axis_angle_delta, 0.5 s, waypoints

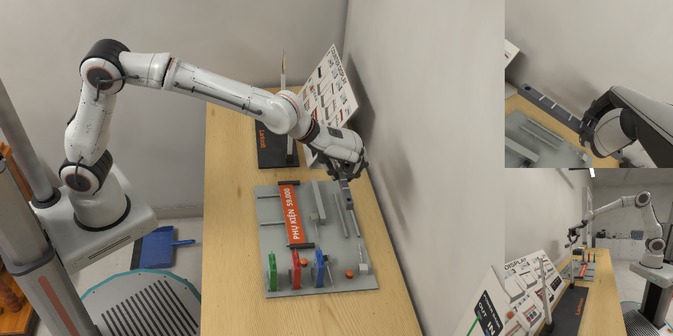R 608 -446 275, 12 -7 -99, 83 -54 14, 12, tips 22 49 176, 33 83 178, 9 82 178, -14 60 79, -31 60 72. Base. Camera -112 -1056 1168, 42 60 -68, 80 -60 -3

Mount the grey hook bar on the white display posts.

position: 7.5 15.2 6.2; rotation: 0.36 0.93 0.01 3.8; gripper: 0.0; thumb: 0.3 2.8 -1.1; index: -0.2 -1.2 -0.4; middle: -0.1 -1.3 -0.6; ring: 0.0 0.0 0.0; little: 0.1 0.0 0.0
base: 0.0 0.0 0.0
